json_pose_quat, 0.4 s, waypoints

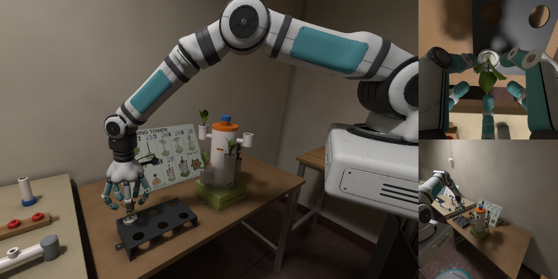R 680 234 867, 0 0 -100, -31 95 0, 59, tips 0 -38 147, 36 -12 147, 22 30 147, -22 31 147, -36 -12 146. Base. Camera 199 564 1254, 47 -83 -30, -86 -51 5
{"arm": {"position": [0.680, 0.234, 0.867], "rotation": [0.002, -0.159, 0.987, 0.000], "gripper": 0.059, "thumb": [0.000, -0.038, 0.147], "index": [0.036, -0.012, 0.147], "middle": [0.022, 0.030, 0.147], "ring": [-0.022, 0.031, 0.147], "little": [-0.036, -0.012, 0.146]}, "base": [0.000, 0.000, 0.000]}

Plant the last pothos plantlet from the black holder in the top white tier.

{"arm": {"position": [0.681, 0.234, 0.812], "rotation": [0.003, -0.159, 0.987, 0.000], "gripper": 0.052, "thumb": [0.000, -0.035, 0.146], "index": [0.032, -0.010, 0.146], "middle": [0.020, 0.027, 0.147], "ring": [-0.020, 0.028, 0.146], "little": [-0.033, -0.010, 0.145]}}
